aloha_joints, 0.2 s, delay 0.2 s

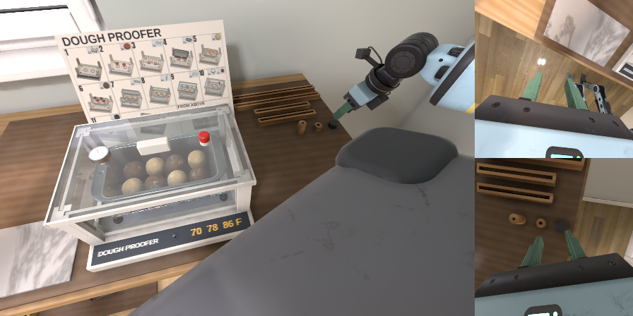R joints 135 106 -114 110 81 -67 7, 383 -580 94, 35 0 -94, -1 -100 0, 44. L joints 123 78 -85 114 95 -97 27, 431 409 213, 9 -2 -100, -17 -99 1, 45. Torso joints 425. Base. Head -36 52. Camera 164 -44 507, 50 -36 -79, -58 -81 0
[2.142, 1.358, -1.478, 1.992, 1.659, -1.688, 0.470, 0.41, 2.347, 1.847, -1.986, 1.922, 1.414, -1.171, 0.114, 0.40, 0.425, 0.000, 0.000, 0.000, -0.622, 0.912]

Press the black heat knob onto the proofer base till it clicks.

[2.143, 1.359, -1.477, 1.993, 1.659, -1.689, 0.470, 0.41, 2.311, 1.829, -2.040, 1.838, 1.423, -1.055, 0.074, 0.40, 0.425, 0.000, 0.000, 0.000, -0.620, 0.912]
